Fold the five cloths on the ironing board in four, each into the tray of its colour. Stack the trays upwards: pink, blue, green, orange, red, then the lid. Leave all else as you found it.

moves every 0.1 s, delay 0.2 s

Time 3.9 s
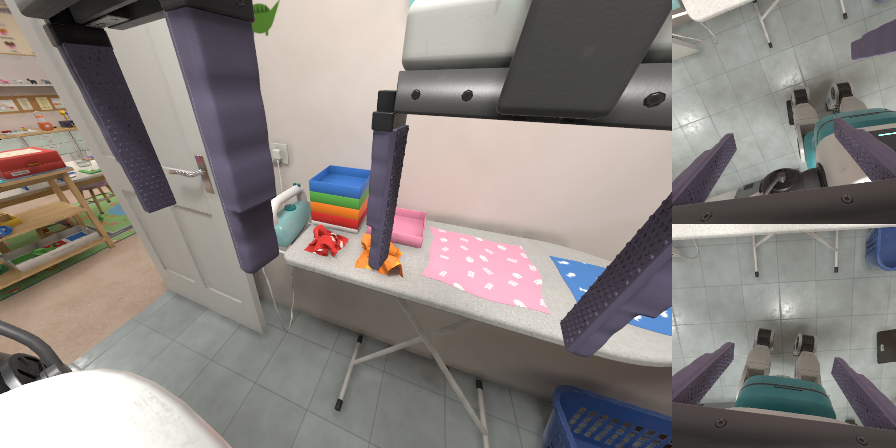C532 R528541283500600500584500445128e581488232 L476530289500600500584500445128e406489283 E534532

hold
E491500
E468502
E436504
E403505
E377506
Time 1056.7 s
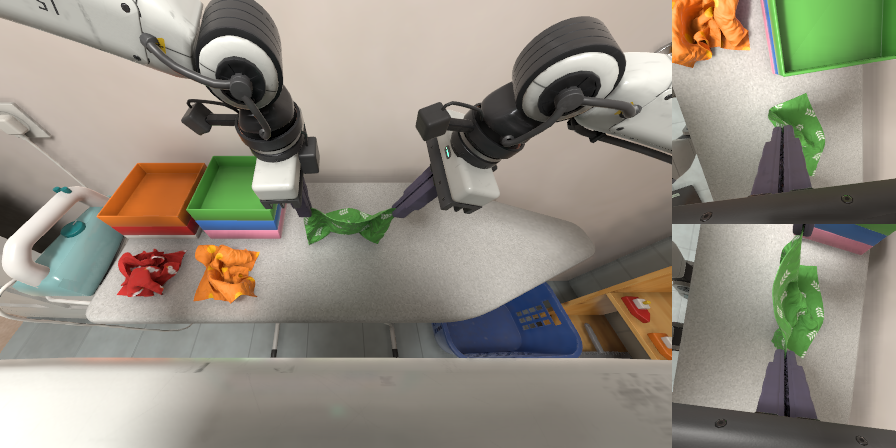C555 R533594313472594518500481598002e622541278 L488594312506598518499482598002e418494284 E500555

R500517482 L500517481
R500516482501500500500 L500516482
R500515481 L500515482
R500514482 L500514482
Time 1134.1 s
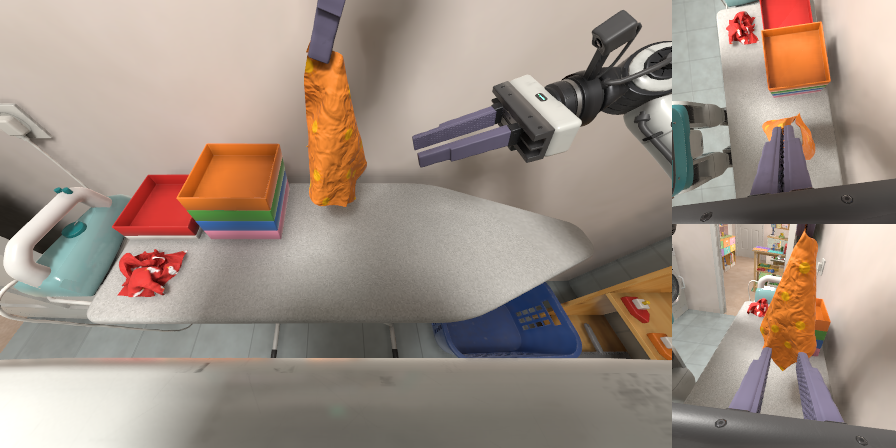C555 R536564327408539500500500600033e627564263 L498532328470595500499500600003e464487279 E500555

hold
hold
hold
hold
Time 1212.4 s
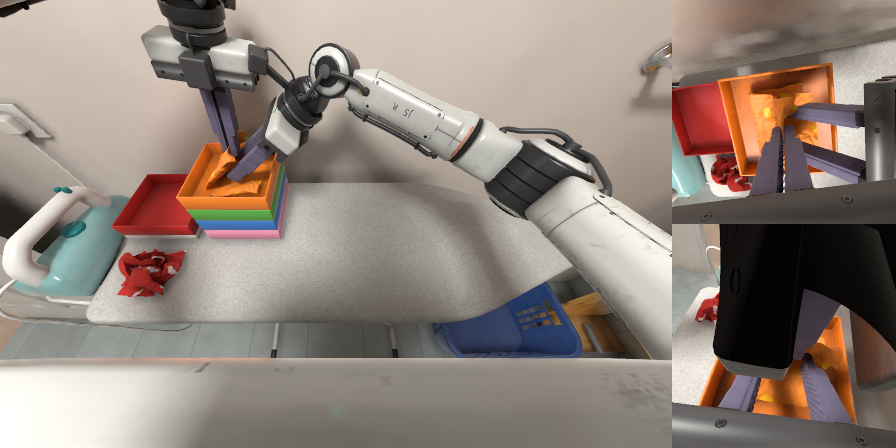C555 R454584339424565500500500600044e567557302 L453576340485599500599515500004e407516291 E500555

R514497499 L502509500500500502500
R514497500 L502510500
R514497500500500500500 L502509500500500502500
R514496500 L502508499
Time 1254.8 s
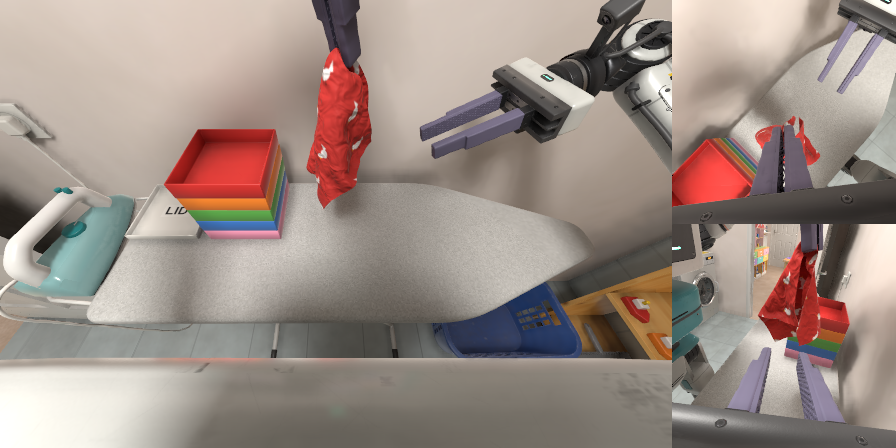C555 R539559327409536481480500598034e623561272 L506531326525593527574500433004e422496287 E500555

R501498500500498501500 L503500498500510500500
R502498500499497500500 L503500498500510500500
R501497500499497500500 L503500499500509500500
R501497500500497501500 L503500499500509500500
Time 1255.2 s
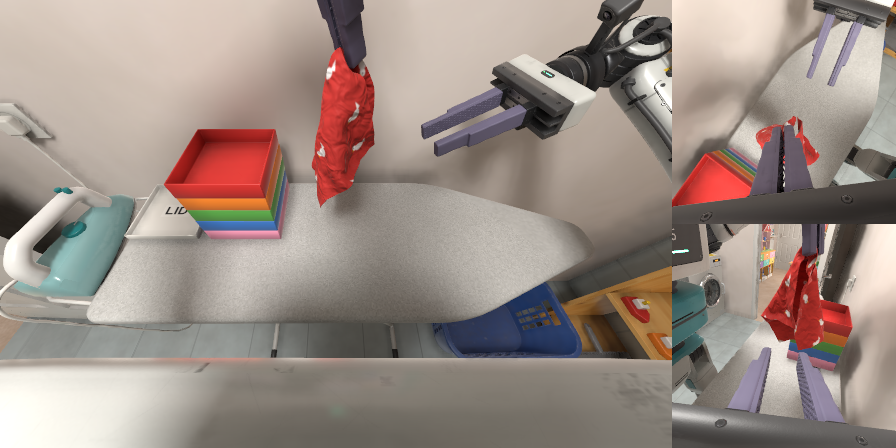C555 R539559327409535478476500597034e621560274 L508531325529593524564500423004e422498289 E500555

R501498500501497501500 L503500498500509500500
R501498500500497500500 L503500498500509500500
R501498500500498500500 L502500499500508500500
R501498500500498500500 L502500499500508500500
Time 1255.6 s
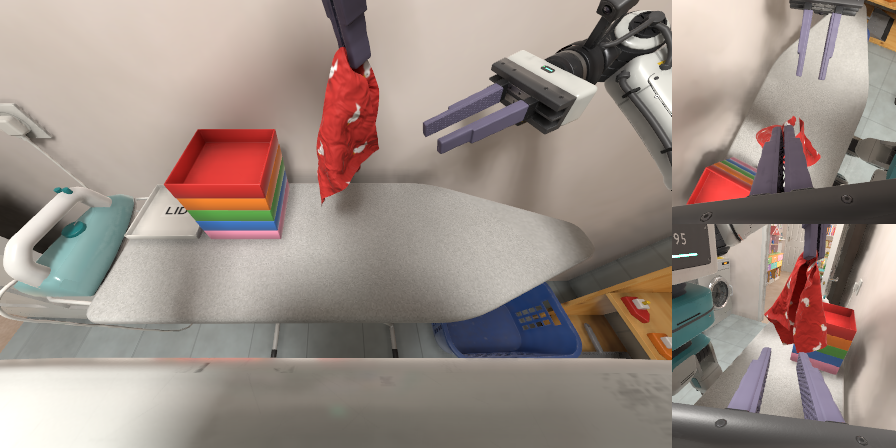C555 R540557327410535473472500596034e619560277 L509531324532593519551500414004e423500290 E500555

R501498500500498500500 L503500498500508500500
R501498500500498501500 L503500498500507500500e505511507
R501499500500498501500 L502500499500506500500e508519512
L501501500500504500500
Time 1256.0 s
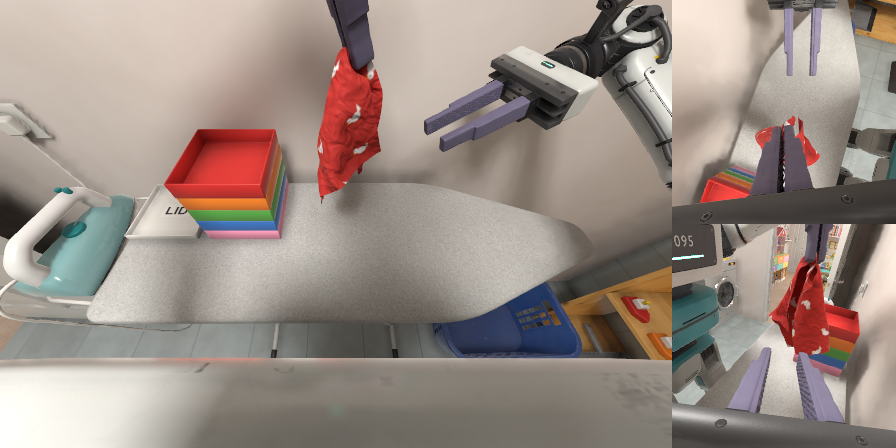C555 R540557327411535471469500595034e618560278 L510531324534593516542500409004e424503292 E500555

R500500500
hold
hold
hold
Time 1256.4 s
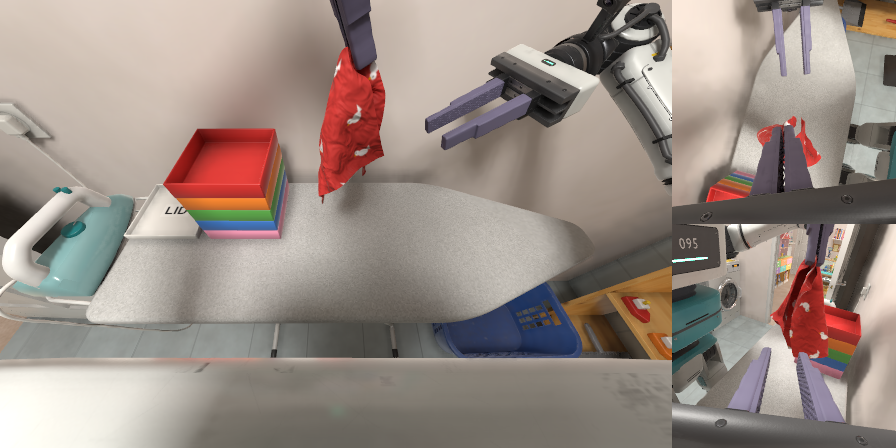C555 R540556327411534470468500595034e618559279 L511531324535593514538500407004e425506294 E500555

hold
hold
hold
hold
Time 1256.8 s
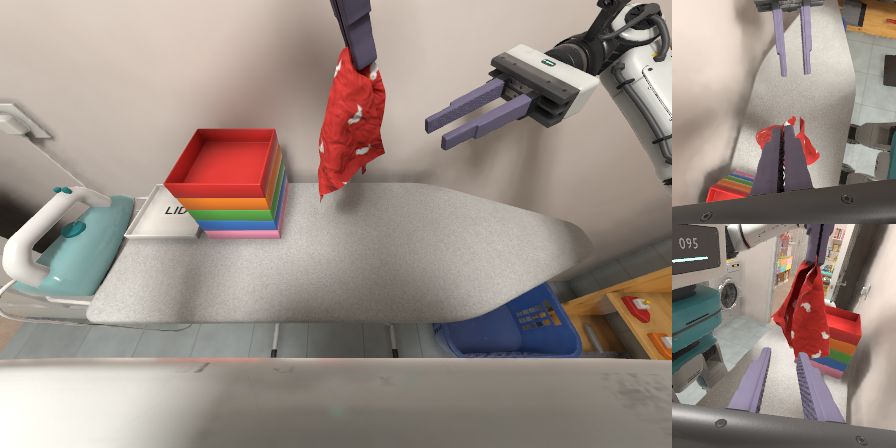C555 R540556327411534470468500595034e618559279 L511531324535593514538500407004e425506294 E500555

hold
hold
hold
hold
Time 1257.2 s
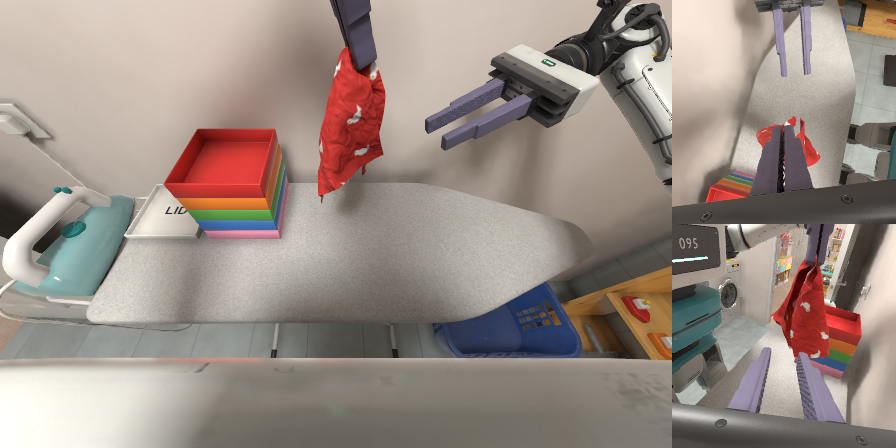C555 R540556327411534470468500595034e618559279 L511531324535593514538500407004e425506294 E500555

hold
hold
hold
hold
hold
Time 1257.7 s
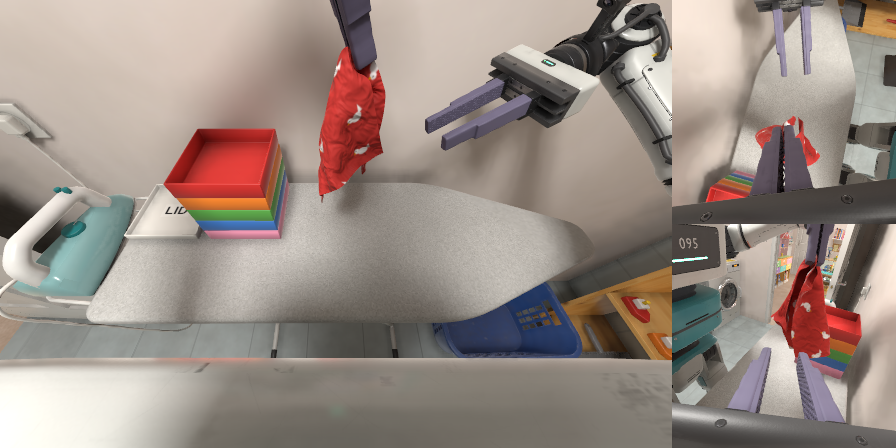C555 R540556327411534470468500595034e618559279 L511531324535593514538500407004e425506294 E500555

hold
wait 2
R495499496501500500500
R489499493502500500497
R486499491502500500500
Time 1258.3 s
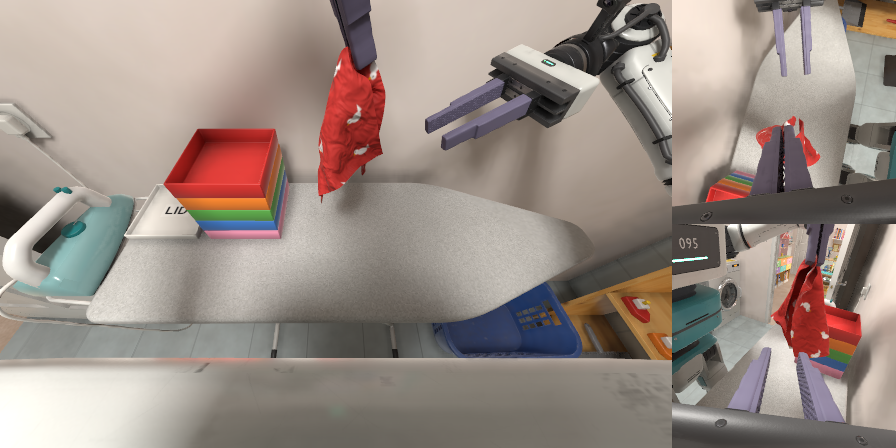C555 R540556326411534470468499595034e618560278 L511531324535593514538500407004e425506294 E500555

R486499490502500500500
R485499490503500501500
R484500491503500501500
R483500492503500500500
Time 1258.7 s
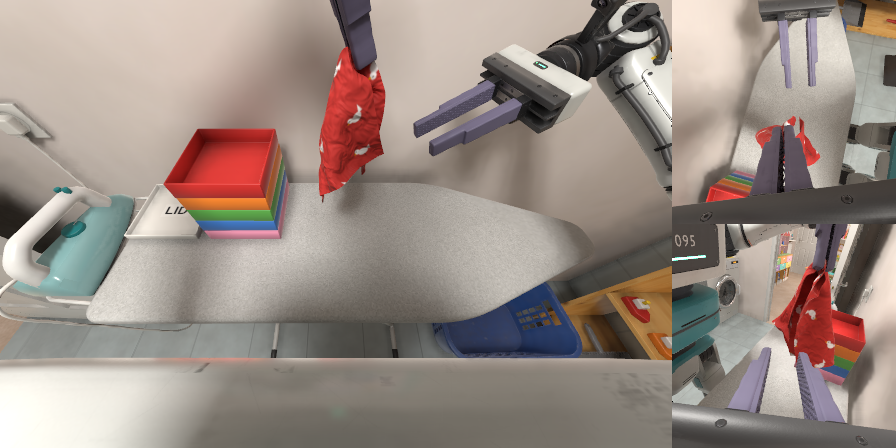C555 R533556322411535471468495595031e619561277 L511531324535593514538500407004e425506294 E500555

R483500493503500500500
R483501494
R483502494501500501496
R483504495
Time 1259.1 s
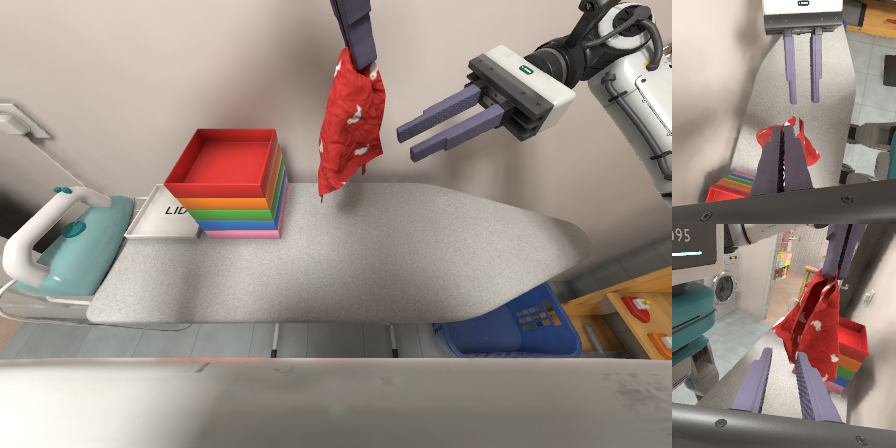C555 R526556319411536473468492594031e619562277 L511531324535593514538500407004e425506294 E500555

R484506496
R486507497
R488507498
R493504499
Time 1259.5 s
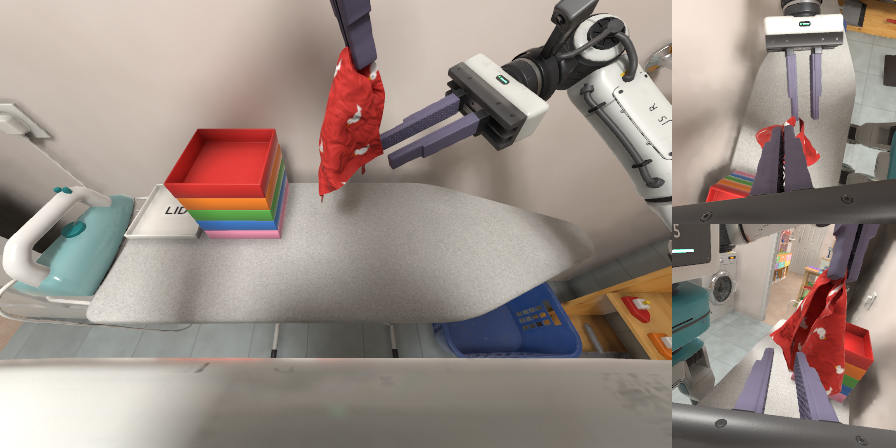C555 R518559317411536473468491594027e617564277 L511531324535593514538500407004e425506294 E500555

R498501499
R500500500
hold
hold
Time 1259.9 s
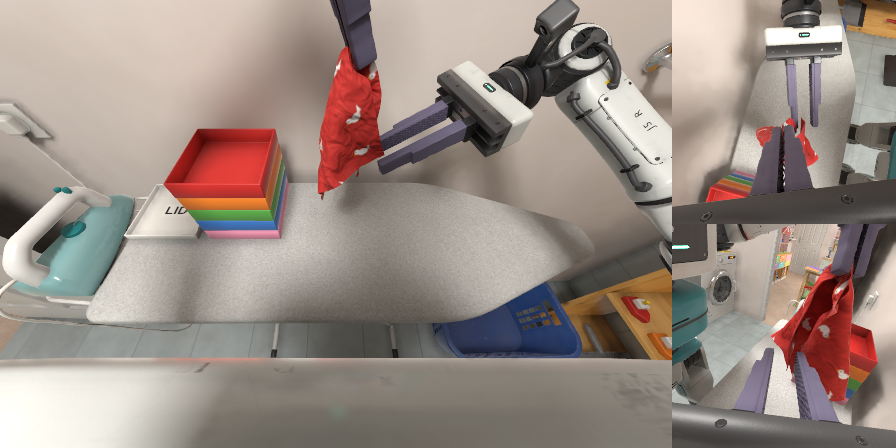C555 R517559316411536473468491594027e617564278 L511531324535593514538500407004e425506294 E500555

hold
hold
hold
hold
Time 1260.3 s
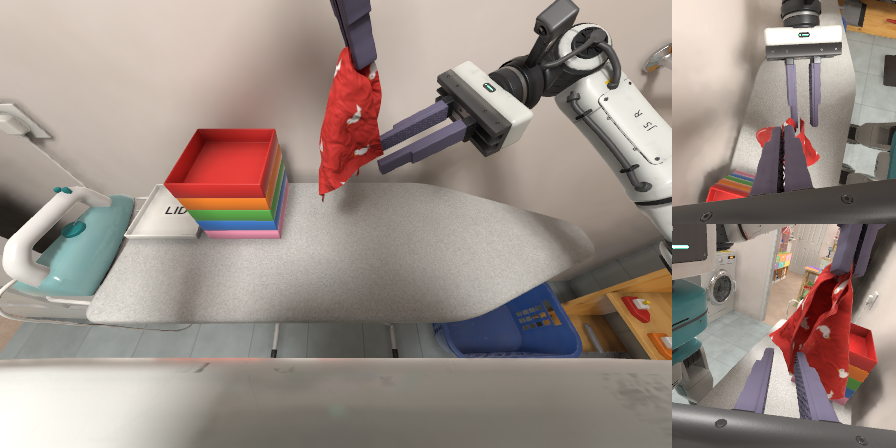C555 R517559316411536473468491594027e617564278 L511531324535593514538500407004e425506294 E500555

hold
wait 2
R500500501500500500492
R499500502500500500485
R499500502
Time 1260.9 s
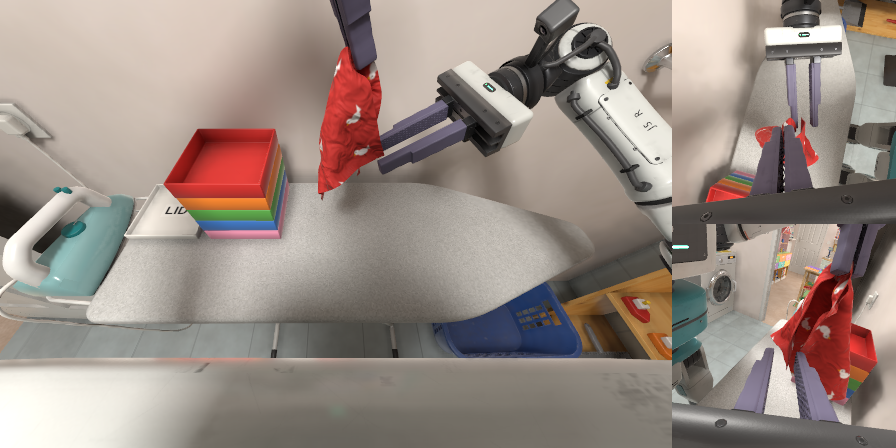C555 R517559317411535473468491594027e617564278 L511531324535593514538500407004e425506294 E500555

R499500502500500500480
hold
R499500501
hold
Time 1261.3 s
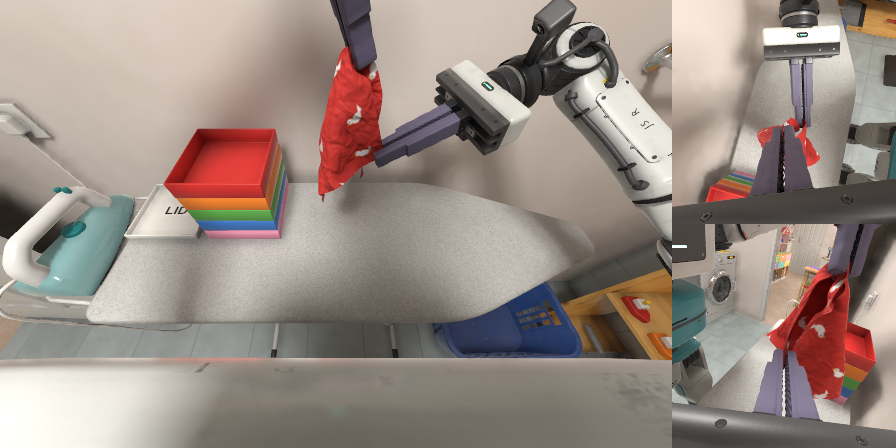C555 R517559317410535473468491594005e616564278 L511531324535593514538500407004e425506294 E500555

hold
hold
R500500500500500500495
hold
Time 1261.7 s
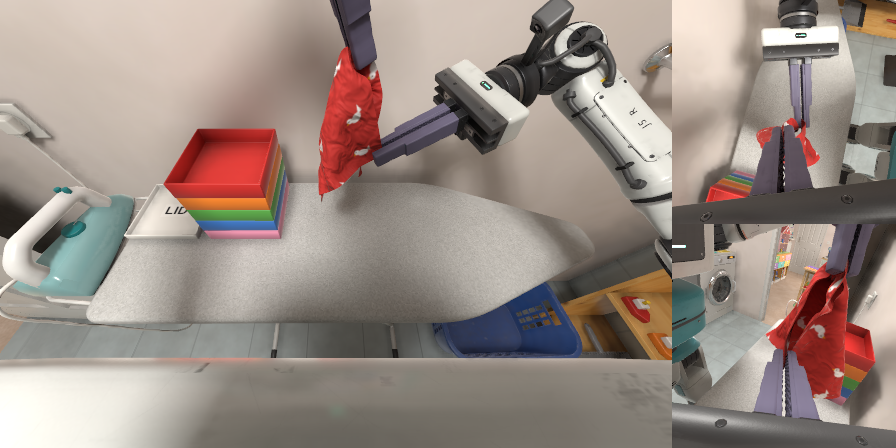C555 R516559318411535473468491594005e616564279 L511531324535593514538500407004e425506294 E500555

hold
hold
hold
hold
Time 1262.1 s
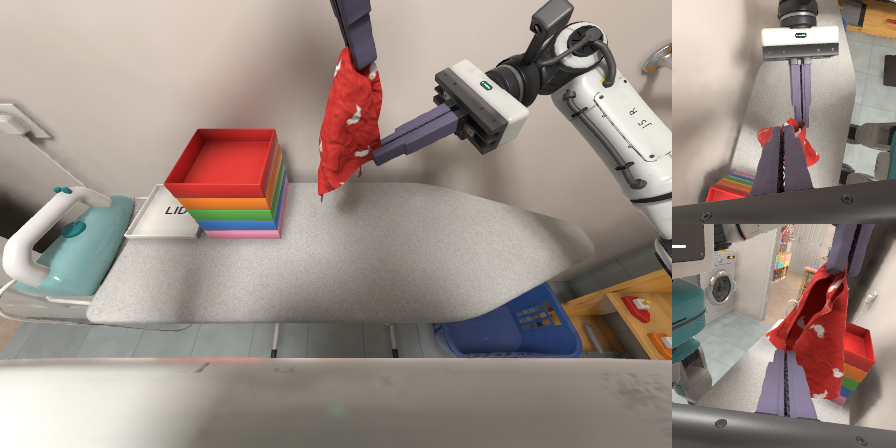C555 R516559318411535473468491594002e616564279 L511531324535593514538500407004e425506294 E500555

hold
hold
hold
hold
hold
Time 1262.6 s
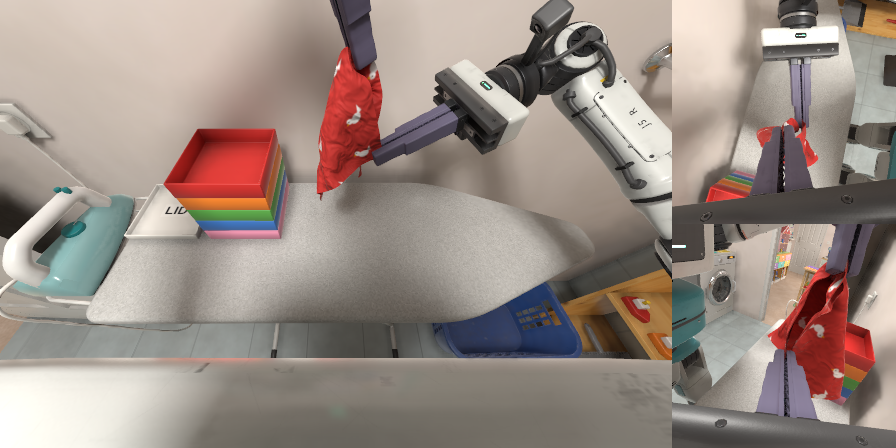C555 R516559318411535473468491594002e616564279 L511531324535593514538500407004e425506294 E500555

hold
hold
R501500500500500499500 L499500501500495500500
R501500500500500498500 L499500501500490501500
R501501500 L499500501499488501500
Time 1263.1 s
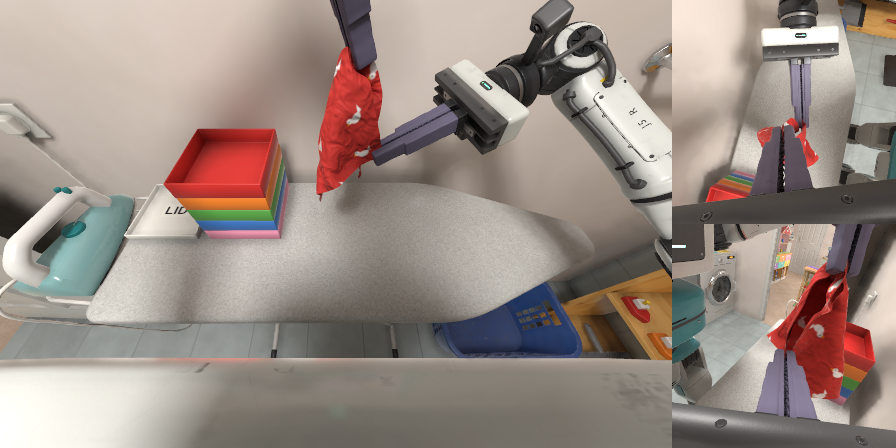C555 R517559318411536473468491594002e616564279 L510531324534593516543500410004e425506294 E500555

R501501501500501498500 L499501501499487501500
R501501501500501498500 L499501501500486501500
R501500501500501498500 L499500501500486501500
R502501501500501498500 L499501501500486500500
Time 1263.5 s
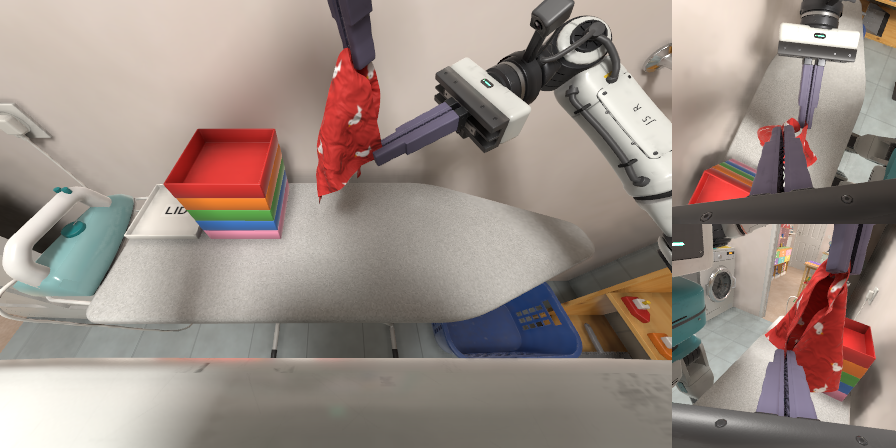C555 R517560318412539474468492595002e616563279 L510532324529593521560500420004e426503293 E500555

R502501501500500498500 L498501501499486500500
R502500501500500498500 L497501501499485501500
R502500502500501498500 L498501501499484501500
R502501502501502497500 L498501501499484501500
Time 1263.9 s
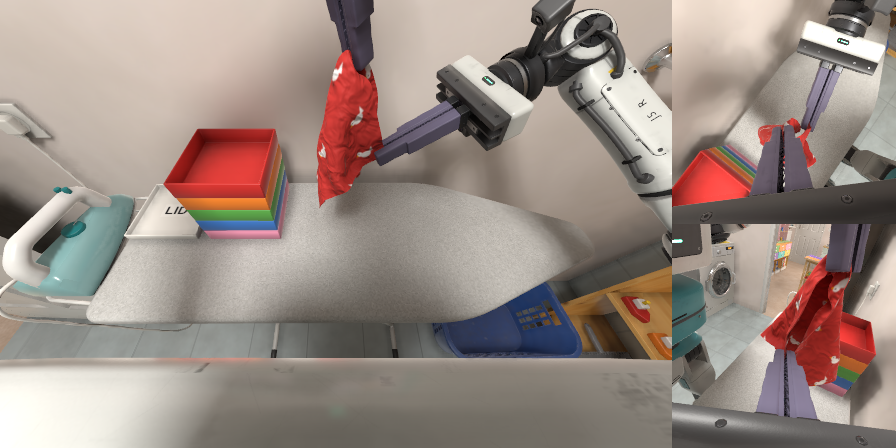C555 R518560318413541474469493595002e616562279 L509532325523594526574500433004e427501292 E500555

R502501502501502496500 L498501501499484501500
R503501502500501496500 L497502501499484501500
R503501502500501495500 L497502502498484501500
R503501503500502495500 L497502502498483501495
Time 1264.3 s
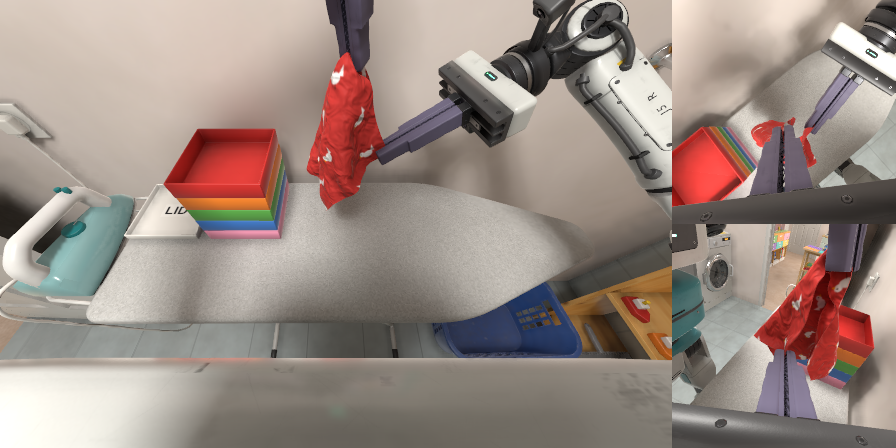C555 R519560319415547476471494595002e617560280 L508533325514595529590500456003e430498290 E500555

R503501503501502495500 L496503502498483501500
R504501502501502495500 L496503503498483500500
R504501503500502495500 L496503503498483500500
R504501504500502495500 L496503503498482501500
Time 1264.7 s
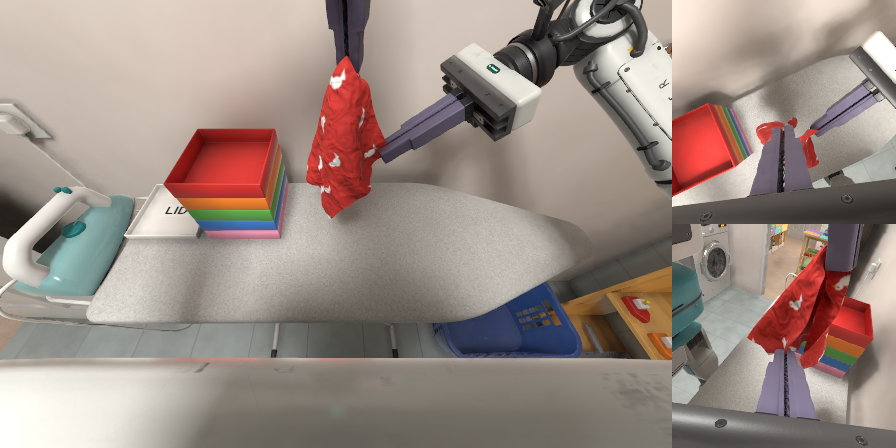C555 R520561320418553479473495596002e617557280 L507534326507596529597500478003e434496290 E500555

R504501503500502494500 L496504503497482500500e508492495
R504500503501502493500 L496505502497482500500e506489493
R504500503501502493500 L495504502497482499500e506493496
R504500504501502493500 L495504503497482499500e506498499
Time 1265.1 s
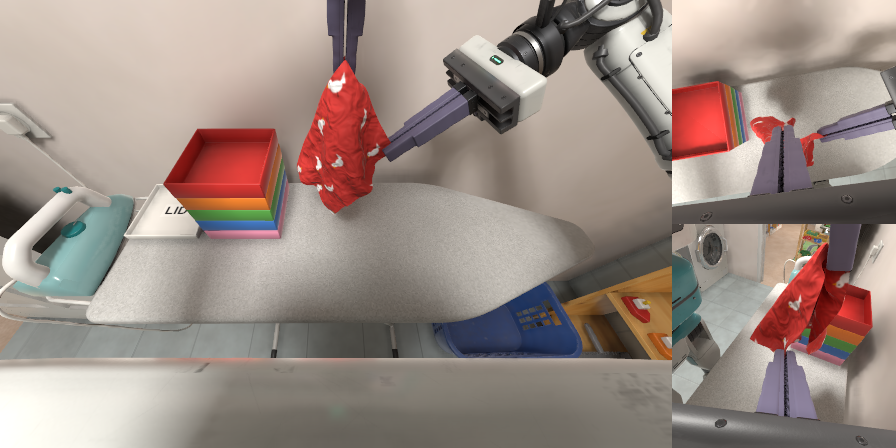C555 R522561322422560482475497597002e617554281 L505536327499597525600500505003e437493288 E500555

R505501505500503493500 L495505504497482499500
R505500505500503493500 L495505503497482500500
R504499504500502493500 L495506503497482500500
R504500504501502493500 L496506503497482499500
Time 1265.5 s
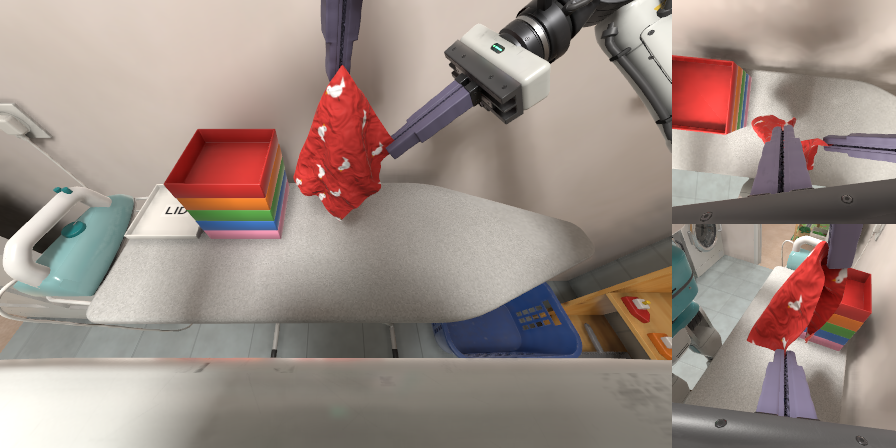C555 R524561324429569485479499598002e616550283 L502538329493598519594500535003e440493288 E500555

R504500505501503493500 L495506503497483498500
R505499505501503492500 L495506503498483498500
R505498505500503492500 L495507503498482498500
R505499505500503492500 L495508503497483497500
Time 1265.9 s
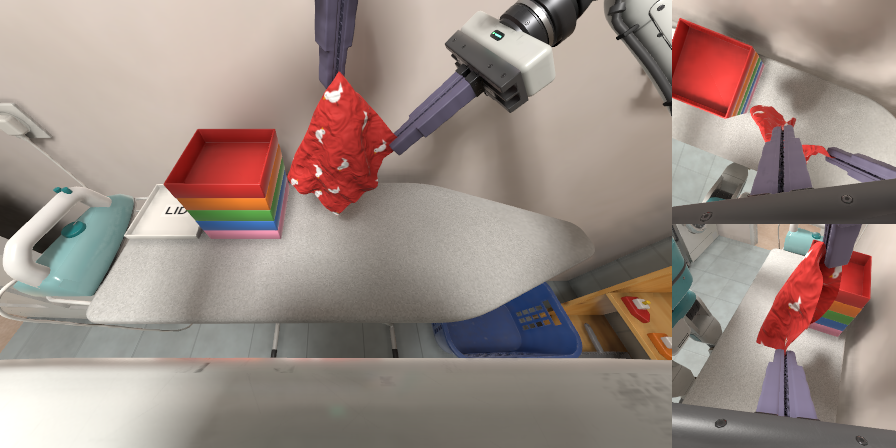C555 R526561326436576488482500598002e614546285 L501540330491599514583499556003e441494289 E500555

R504499505501503492500 L495508504497483497500
R504498505501503492500 L495507503497483497500
R504497505501503492500 L496508502498484498500
R503497505501503492500 L497508503498484498500
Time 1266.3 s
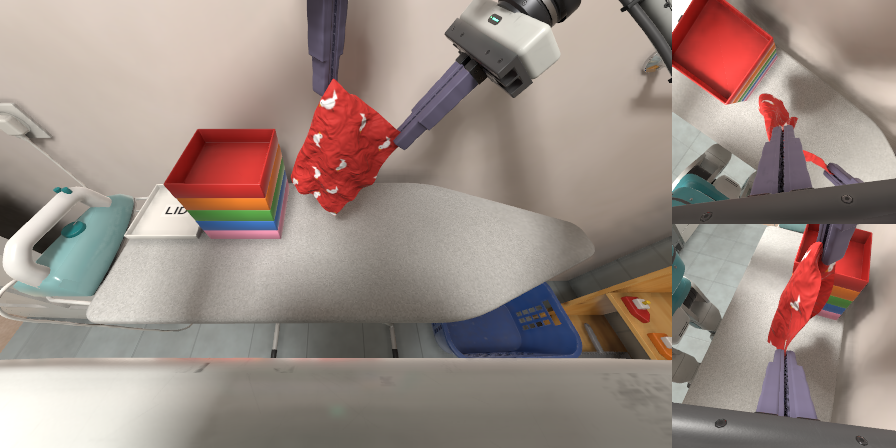C555 R528560328446584492487501599002e612541288 L498544332493600506563499578003e440496290 E500555

R502498505501503492500 L497508503498484497500
R502498505500503492500 L496508503498484496500
R502498505500502492500 L497509503499485496500e492501500
R502498506501502491500 L497509503499485497500
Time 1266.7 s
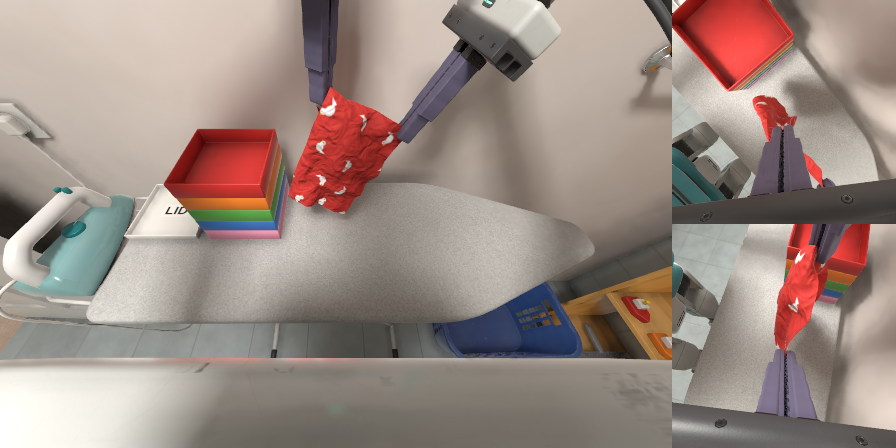C555 R529559330455589495491501600002e608537290 L497547333496600503545499589003e438498292 E500555

R502497505501503492500 L498508502499486497500
R502496505501503492500e491484504 L497509502499486496500
R502496505501503492500e494481501 L498509503499486496500
R502497505501503493500e492482502 L498508502499487497500
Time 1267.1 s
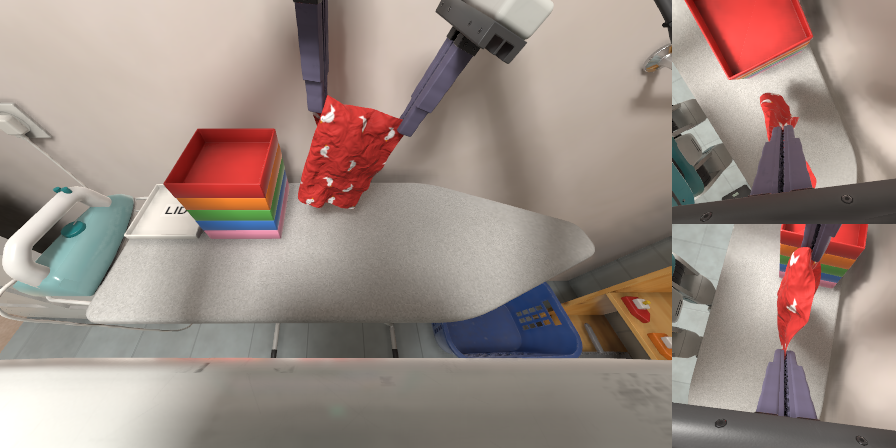C555 R530558333468595498495501600002e603531293 L496552334502600501522499598003e434499292 E500555

R502497505500502494500e493485501 L498508502499488497500
R502497505500502494500e491486502 L498508502499488497500
R501497504501502494500e492486501 L499507502499489497500
R501498502501502496500e495492501 L499505501500494499500
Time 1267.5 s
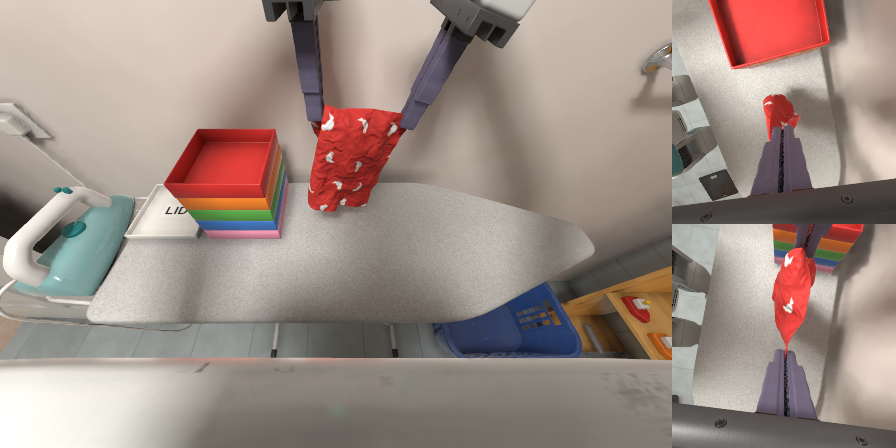C555 R531556335477597499498501600002e600524293 L495555335506600500503500600003e431500292 E500555

L500501501500498500500
hold
L500500500500500500500
hold
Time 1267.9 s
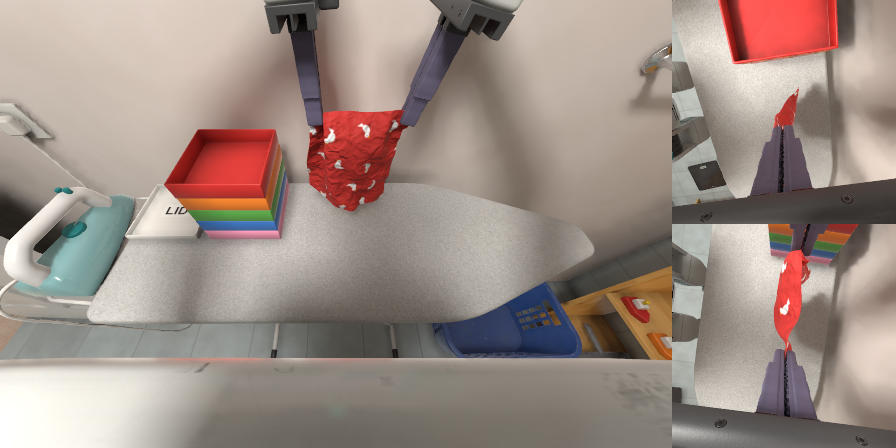C555 R531556335480598500499500600002e599522294 L495556335507600500499500600003e430501292 E500555

hold
hold
hold
hold
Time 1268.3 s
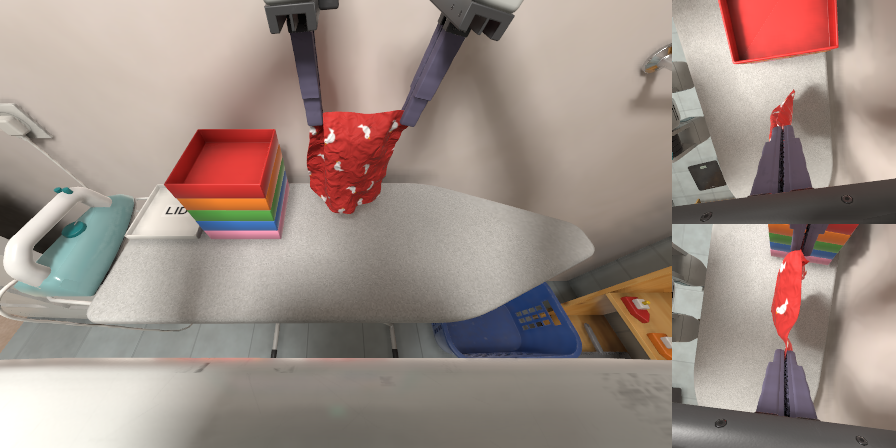C555 R531556335479598500499500600002e599522294 L495556335507600500500500600003e430501292 E500555

hold
hold
hold
hold
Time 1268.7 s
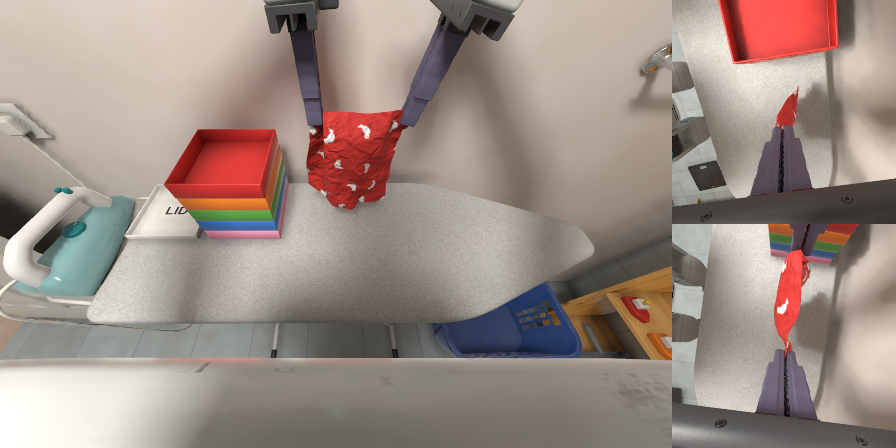C555 R531556335479598500499500600002e599522294 L495556335507600500500500600003e430500292 E500555

hold
hold
hold
hold
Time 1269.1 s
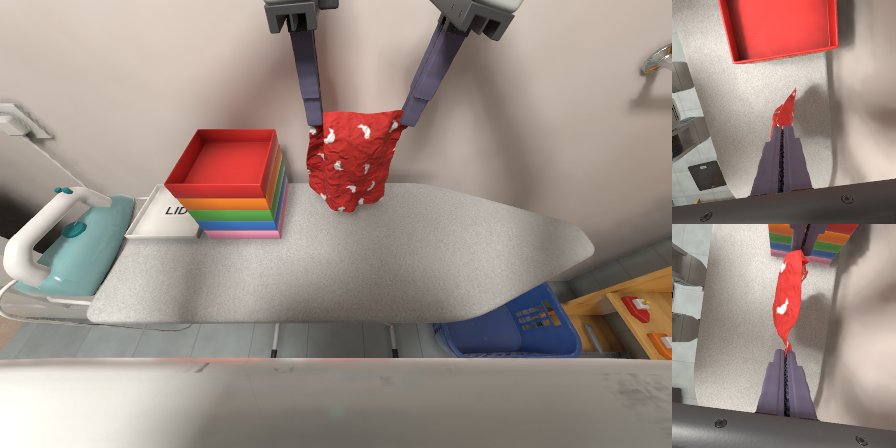C555 R531556335479598500499500600002e599522294 L495556335507600500500500600003e430500292 E500555

hold
hold
hold
hold
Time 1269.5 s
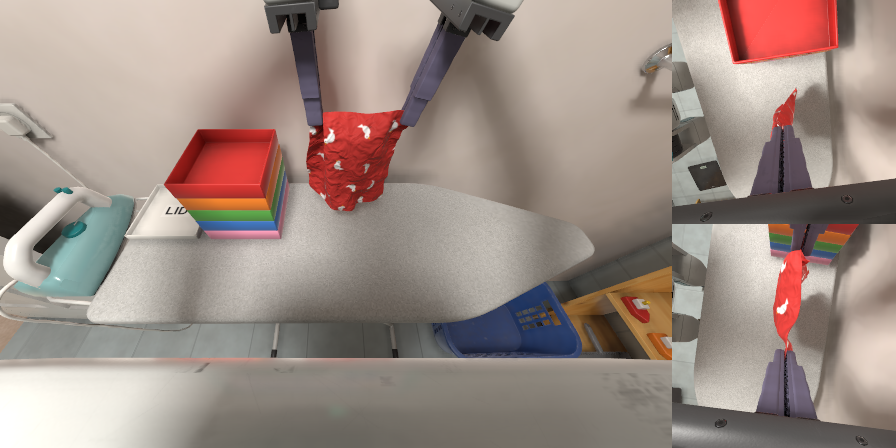C555 R531556335479598500499500600002e599522294 L495556335507600500500500600003e430500292 E500555

hold
hold
hold
hold
